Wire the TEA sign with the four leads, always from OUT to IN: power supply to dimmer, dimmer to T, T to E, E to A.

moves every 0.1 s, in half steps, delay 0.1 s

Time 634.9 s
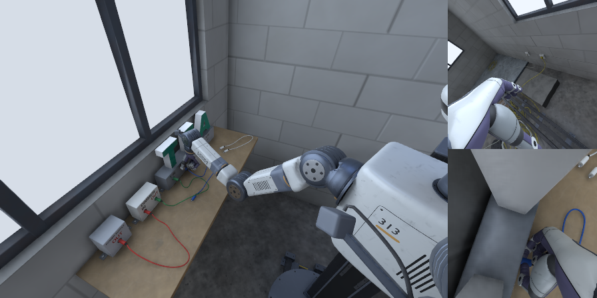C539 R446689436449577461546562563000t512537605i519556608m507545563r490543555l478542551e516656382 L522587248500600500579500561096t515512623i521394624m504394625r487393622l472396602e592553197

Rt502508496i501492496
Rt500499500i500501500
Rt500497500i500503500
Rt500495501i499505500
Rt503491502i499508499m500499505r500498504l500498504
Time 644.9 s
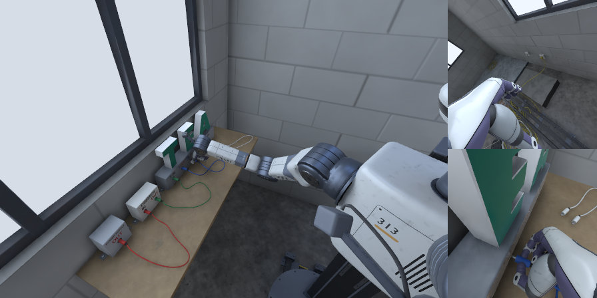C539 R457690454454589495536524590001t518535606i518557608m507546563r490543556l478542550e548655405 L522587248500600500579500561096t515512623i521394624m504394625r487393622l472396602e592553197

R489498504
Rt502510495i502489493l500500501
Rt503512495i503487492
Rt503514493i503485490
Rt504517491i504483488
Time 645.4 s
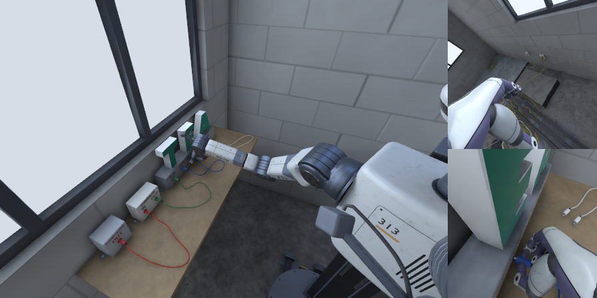C539 R456690455454589495537525589001t517535606i519557608m507546563r490543556l478542551e546654405 L522587248500600500579500561096t515512623i521394624m504394625r487393622l472396602e592553197

Rt504519490i504482487
R492500501500502497500t506525484i506476481m500499500
R487500502498504496500t505526482i506475479
R483500504498504496500t506527482
R482498505498504496500
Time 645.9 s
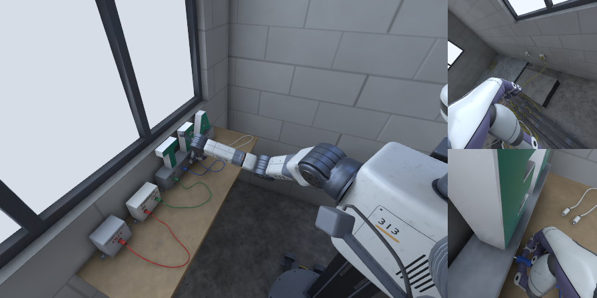C539 R455690455456590495540525589000t516536605i519557608m507545563r490543556l478542551e544654406 L522587248500600500579500561096t515512623i521394624m504394625r487393622l472396602e592553197

R481496507498504496500
R478496507498504496500
R478498507
R476498509t506526481i506475480
R472500510
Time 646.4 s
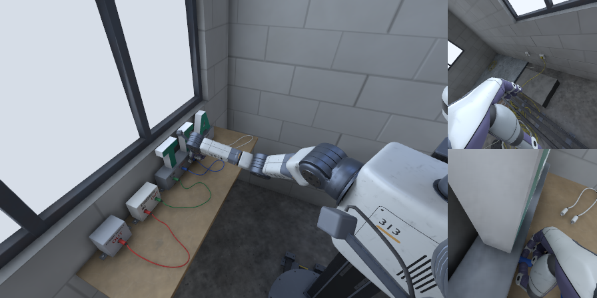C539 R454690456459591495544524587000t514536605i518557608m507545563r490543556l478542551e540651406 L523587247500600500579500561096t515512623i521394624m504394625r487393622l472396602e591553197

R497506503500500500500
hold
R499506502
hold
hold
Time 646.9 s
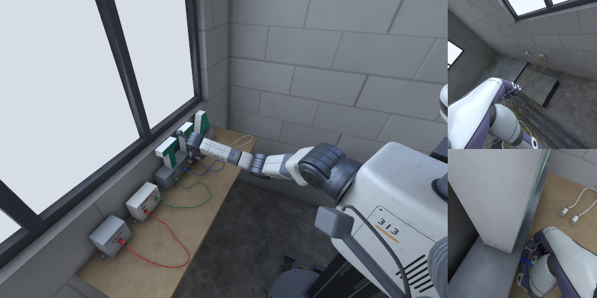C539 R454690456459591495544524587000t513537605i519557608m507545563r490543556l478542551e540652406 L522587248500600500579500561096t515512623i521394624m504394625r487393622l472396602e592553197

hold
R500504500
R503504500t506520487i504479486
Rt502507496i501492496
Rt500499500i500501500
Rt500497500i500503500
R501506498t500495502i500505500
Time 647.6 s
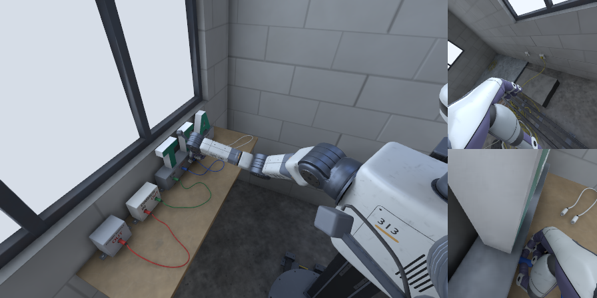C539 R454690456459591495543524587000t513536605i518558608m507545563r490543556l478542551e540652406 L522587248500600500579500561096t515512623i521394624m504394625r487393622l472396602e592553197

Rt502492502i499507500m500499505r500498504l501498502
Rt504493502m500498507r500499503l500499503
Rt503498500i499503500m500499509r500498507l501498505
R502496501r500500504l500499503
R510486504m500500502r500500504l501498503
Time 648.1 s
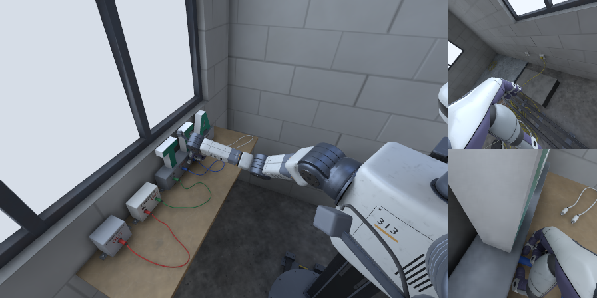C539 R454691456459591495544524587012t517527607i518565608m507543570r490541560l478540554e540652406 L522587248500600500579500561096t515512623i521394624m504394625r487393622l472396602e592553197

R522478508500498500500m499501503r500500502l501499503
R543482521503490500500t501500500r500500502
R565490535507480501500r500500502
R582502546511470502500l500500501e597508516
R590508552513464503500r500499501e613502514
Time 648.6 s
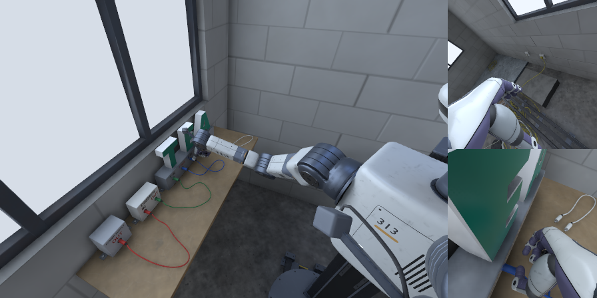C539 R463687460460591494537522590011t517529607i517566608m506544574r490541565l479539558e549653408 L522587248500600500579500561096t515512623i521394624m504394625r487393622l472396602e592553197

R590510555514460505500r500499501e613498508
R592512556516460506500e609494503
R590514555515458508500
R590512555513460509500
R589512554513462509500
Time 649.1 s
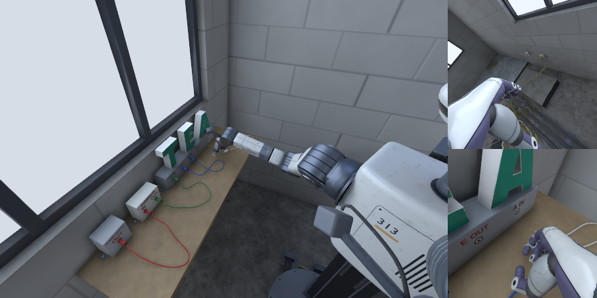C539 R486689473458590491503511599011t518529607i517566608m506544574r490540566l479539559e577652410 L522587248500600500579500561096t515512623i521394624m504394625r487393622l472396602e592553197

R580510549511466509500
R562508538508476507500
R544504528505488504500
R524504515
hold
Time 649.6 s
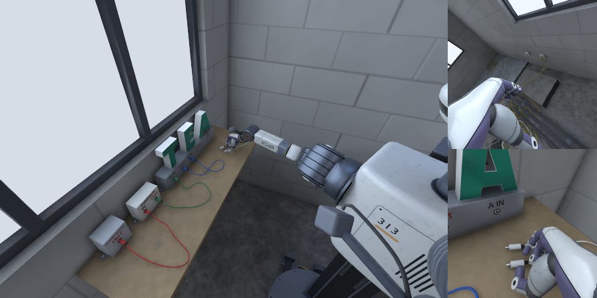C539 R504691485455589488478502597011t518529607i517566608m506544574r490540566l479539559e592646410 L522587248500600500579500561096t515512623i521394624m504394625r487393622l472396602e592553197

hold
hold
R494510498
R488522495500502500500
R487528494
R487528494500502500500
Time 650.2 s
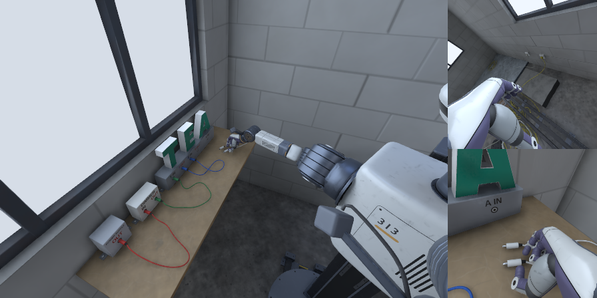C539 R504694485455589488478502597011t518529607i517566608m506544574r490540566l479539559e592647410 L522587248500600500579500561096t515512623i521394624m504394625r487393622l472396602e592553197

R489522498
R491516498t500505500i501494500
R494510498
R498506499
R498506499500500500500t500500499i500499500
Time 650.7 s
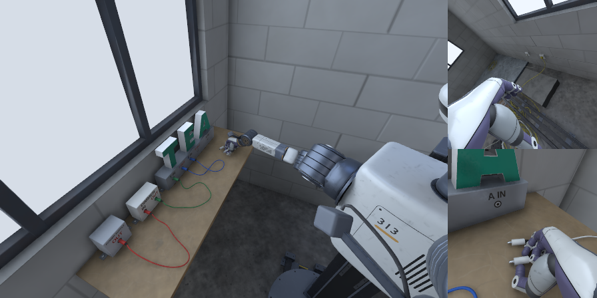C539 R501698484455588489479501598006t518532607i518562608m506544574r490540566l479539559e589649409 L522587248500600500579500561096t515512623i521394624m504394625r487393622l472396602e592553197

Rt500500498i500497498m500500499r500500499l500501500
Rt500503497i500495497m500500497r500500497l501501498
Rt500505497i501493496
Ri501495498m500500497r500500497l501500497
Rt501506499i501494499m500500497r500500497
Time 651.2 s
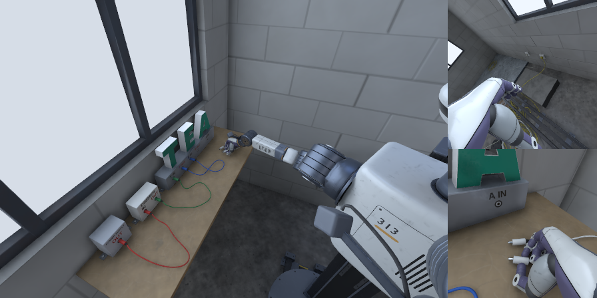C539 R501699484455588489478501598002t518534605i519558606m506544572r490540564l479539558e588649408 L522587248500600500579500561096t515512623i521394624m504394625r487393622l472396602e592553197

Rt501504499i501496500m500500497r500500497l500500498
Rt501505498i501495499m500500497r500500497l500500498
R500494500t501511494i502490495m500500497r500500497l500500498
R498482499498502499500t502518490i503484490m500500497r500501498l500501498
R493466496494508498500t501517490m500500497r500501498l500501498
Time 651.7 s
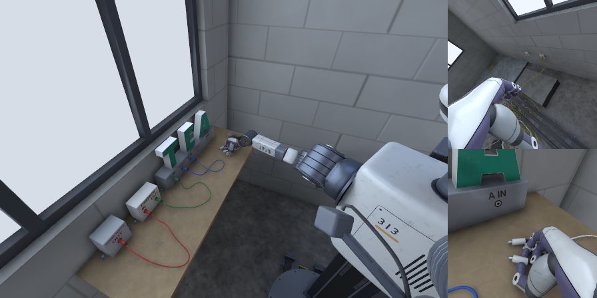C539 R501699484455588489479502598001t518534605i520557607m506544567r490540560l479539554e589649408 L522587248500600500579500561096t515512623i521394624m504394625r487393622l472396602e592553197

R484458491489514498500t501514492i501487493m501500497r500501498l500501498
R465462480477526496500t500509495i501491496r500501497l500501498e470492516
R447474470467538495500t500509496m500501498e445496521
R435486465463544494500t501510495r499501499l500501499
R434496463463544497500t501510495r499502500
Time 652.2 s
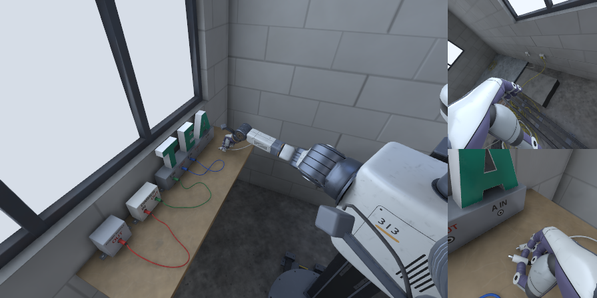C539 R495690480454587483497517598001t518535606i519557607m507544563r490541556l478541551e583648412 L522587248500600500579500561096t515512623i521394624m504394625r487393622l472396602e592553197

R432498462462544501500
R434498463461544505500
R434498469465540507500
R438502477472532508500
R450504491483518504500
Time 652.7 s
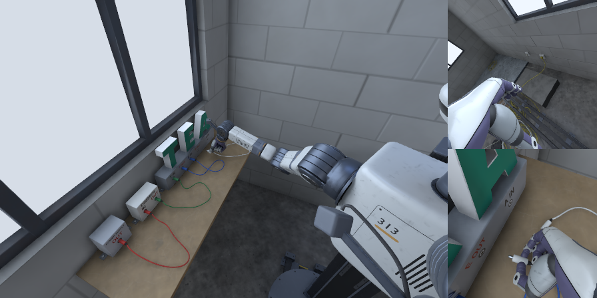C539 R477689470444579474532549581001t518535606i518557607m506545562r490543556l478542551e563650412 L522587248500600500579500561096t515512623i521394624m504394625r487393622l472396602e592553197

R465506501493508502500
R482502505
hold
hold
hold
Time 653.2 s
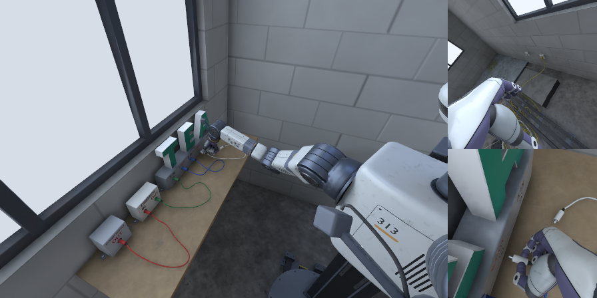C539 R469690470440576473538556574001t518535606i518557607m506545562r490543556l478542551e554649412 L522587248500600500579500561096t515512623i521394624m504394625r487393622l472396602e592553197

R495500503500500497500
R488500508
R484500510
R485500508498500499500
R485500505498500496500
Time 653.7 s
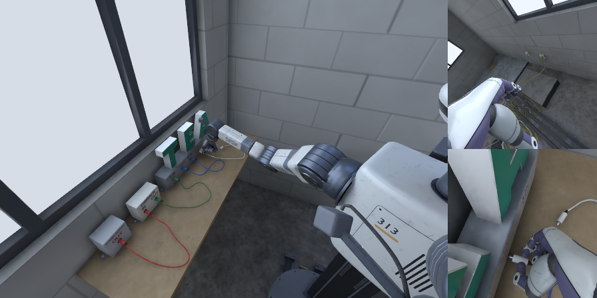C539 R467690471441576473539556574001t518535606i518557607m506545562r490543556l478542551e551647413 L522587248500600500579500561096t515512623i521394624m504394625r487393622l472396602e592553197

R486498504
R492498503500502497500
Rt501511494i502489495
R494500500500500500500t501513492i502488493
Rt502515491i503486492
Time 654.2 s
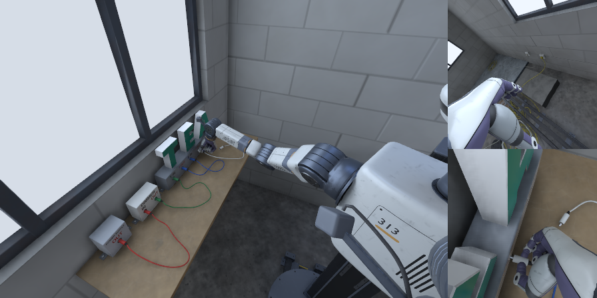C539 R465690472443578473541555573001t518535606i519557607m506545562r490543556l478542551e547645414 L522587248500600500579500561096t515512623i521394624m504394625r487393622l472396602e592553197

Rt502517490i502484490
Rt503519489i499482487
Rt504520488i503481487
Rt504515491i503485491r500500499
Rt503511494i502489494m500501499
